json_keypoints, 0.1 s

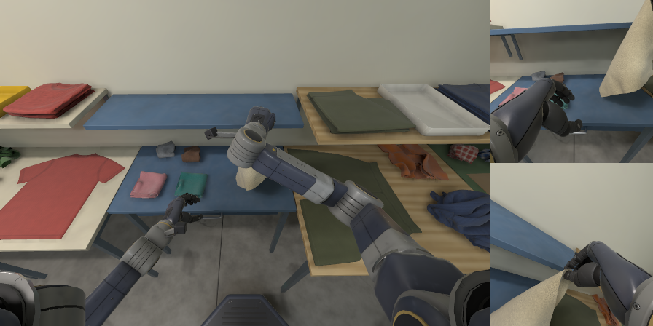R 605 -42 1192, 55 -15 -82, 79 -21 57, 0, tips 15 41 125, 22 55 127, 1 51 125, -12 47 122, -28 49 110. L 424 170 972, 41 -50 -76, -91 -33 -26, 45, tips 15 -17 125, 21 -77 125, 4 -77 125, -13 -77 122, -28 -79 109. Base. Head 0 48. Camera 112 1 1566, 67 0 -75, 0 -100 0
{"right": {"points": [538.5, -23.9, 1290.3, 596.9, -39.7, 1186.2, 612.8, -43.8, 1197.7], "thumb": [14.7, 40.6, 125.3], "index": [22.4, 54.9, 126.9], "middle": [1.3, 50.7, 125.5], "ring": [-12.5, 47.3, 121.9], "little": [-27.8, 49.5, 109.6]}, "left": {"points": [375.8, 230.1, 1063.0, 395.1, 158.8, 963.0, 453.8, 180.3, 980.0], "thumb": [14.9, -17.3, 124.6], "index": [20.7, -76.8, 125.3], "middle": [4.4, -77.3, 125.2], "ring": [-12.7, -77.2, 121.6], "little": [-28.0, -78.8, 109.0]}, "base": [0.0, 0.0, 0.000], "head": [-0.001, 0.839]}

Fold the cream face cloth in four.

{"right": {"points": [538.7, -24.3, 1290.8, 597.2, -40.1, 1186.8, 613.1, -44.3, 1198.2], "thumb": [20.3, 82.1, 102.3], "index": [19.3, 29.1, 114.5], "middle": [4.8, 39.1, 119.0], "ring": [-12.5, 47.4, 121.9], "little": [-27.7, 49.5, 109.6]}, "left": {"points": [375.7, 229.8, 1063.3, 395.4, 158.4, 963.5, 453.8, 180.0, 980.5], "thumb": [15.0, -17.1, 124.6], "index": [20.7, -76.3, 125.3], "middle": [4.5, -77.4, 125.1], "ring": [-12.7, -77.3, 121.6], "little": [-27.9, -79.0, 108.9]}, "head": [-0.003, 0.841]}
